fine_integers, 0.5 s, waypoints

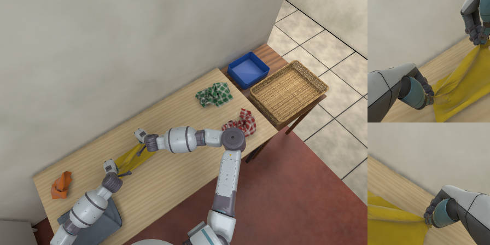R 805 -204 100, 9 5 -99, 99 3 10, 0, tips 19 55 153, 30 65 155, 3 60 154. L 751 34 69, 10 1 -99, -99 -3 -10, 0, tips 20 -47 154, 31 -63 155, 3 -60 154. Base. Camera 175 -168 1500, 38 -22 -90, -56 -83 -4
80549,-20415,10045,21571,22347,1624,0,1920,5499,15318,2986,6474,15469,344,5993,15376,75106,3359,6904,-21949,21377,-1072,0,2035,-4695,15401,3061,-6316,15508,339,-5988,15430,0,0,0

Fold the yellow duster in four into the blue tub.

83825,-20610,3781,21595,22826,236,18,2647,9206,13489,2873,4040,14229,677,4838,14729,77528,3462,3464,-22641,21554,-211,20,2648,-8610,13628,2830,-3841,14333,737,-4934,14829,4,-1,0
